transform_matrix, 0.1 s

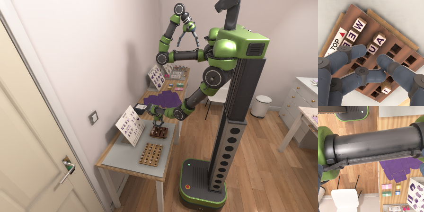R 266 -214 1587, 0 0 -100, 100 0 0, 126, tips 0 -75 146, 12 74 147, -12 74 147. L 488 -65 871, 4 0 -100, -88 -47 -3, 0, tips 0 16 145, 12 -14 146, -12 12 128. Base. Camera 211 986 1831, 20 -81 -56, -98 -22 -3
right matrix: 0.000 1.000 -0.002 0.266 1.000 0.000 0.001 -0.214 0.001 -0.002 -1.000 1.587; gripper: 0.126; thumb: 0.000 -0.075 0.146; index: 0.012 0.074 0.147; middle: -0.012 0.074 0.147
left matrix: 0.474 -0.880 0.040 0.488 -0.880 -0.475 -0.004 -0.065 0.022 -0.033 -0.999 0.871; gripper: 0.000; thumb: 0.000 0.016 0.145; index: 0.012 -0.014 0.146; middle: -0.012 0.012 0.128
base: 0.000 0.000 0.000

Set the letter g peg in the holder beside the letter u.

right matrix: 0.000 1.000 -0.001 0.266 1.000 0.000 0.000 -0.214 0.000 -0.001 -1.000 1.587
left matrix: 0.466 -0.883 0.051 0.490 -0.884 -0.467 -0.005 -0.027 0.028 -0.043 -0.999 0.880; index: 0.012 -0.015 0.146
